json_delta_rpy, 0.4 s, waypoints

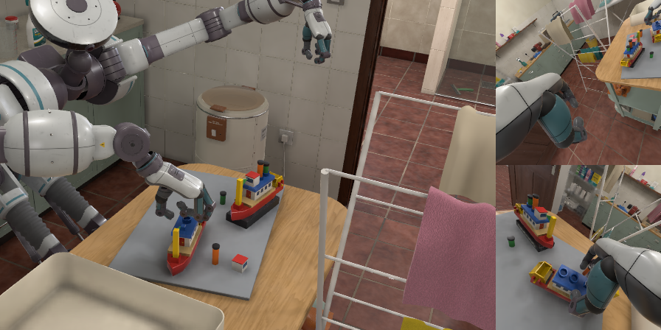R 716 -269 101, -1 10 -99, 95 30 2, 34, tips 23 20 140, 23 96 141, 9 54 93. L 744 498 306, 0 0 -100, -82 57 0, 13, tips 24 -35 133, 26 -81 135, 9 -54 93. Camera 1316 -1270 891, -36 80 -48, 90 44 7

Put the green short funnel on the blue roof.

{"right": {"position": {"x": -5.6, "y": 78.2, "z": 48.7}, "rotation": {"roll": -1.7, "pitch": -1.6, "yaw": 13.5}, "thumb": {"thumb_x": -0.2, "thumb_y": -0.2, "thumb_z": -0.8}, "index": {"index_x": -0.4, "index_y": 0.7, "index_z": 0.4}, "middle": {"middle_x": -0.4, "middle_y": 0.0, "middle_z": -0.3}}, "left": {"position": {"x": -0.5, "y": 0.5, "z": 0.0}, "index": {"index_x": 0.0, "index_y": 0.1, "index_z": -0.1}, "middle": {"middle_x": 0.0, "middle_y": 0.0, "middle_z": 0.1}}}
